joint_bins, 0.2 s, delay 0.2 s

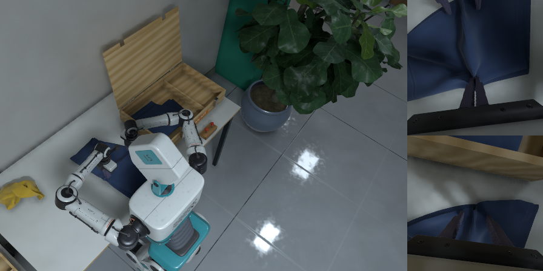R joints 82 43 -83 103 -96 93 146, 459 -190 829, 0 0 -100, -100 -6 0, 66. L joints 101 13 -104 90 101 -79 -13, 447 15 846, -1 1 -100, -100 -5 1, 5. Torso joints 285. Base. Camera -321 504 2528, 26 -52 -82, -78 -61 13

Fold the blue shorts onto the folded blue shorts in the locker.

127 132 130 130 130 126 124 132 128 128 128 128 128 128 128 0 128 128 128 128
